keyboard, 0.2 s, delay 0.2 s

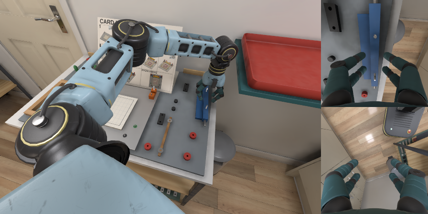R 428 378 -120, -1 100 0, -77 -1 64, 70, tips 19 -43 131, 19 43 131, -19 43 131, -19 -43 131. L 209 463 452, 0 100 0, 98 0 -22, 38, tips 19 27 131, 19 -27 131, -19 -27 131, -19 27 131. Base. Head 47 50. Camera 530, 0 77 64, 100 0 0

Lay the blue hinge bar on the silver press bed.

R> x1 L> f4 w1 x1
